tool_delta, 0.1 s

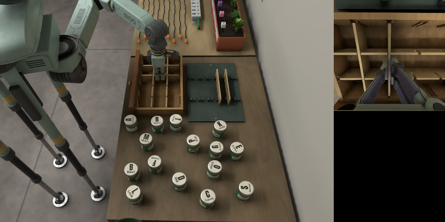R -59 885 822, 0 100 -1, -3 -1 -100, 4. Base. Camera 930, -3 82 58, 100 3 0

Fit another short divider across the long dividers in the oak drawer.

R500500500500500500512 B500500500
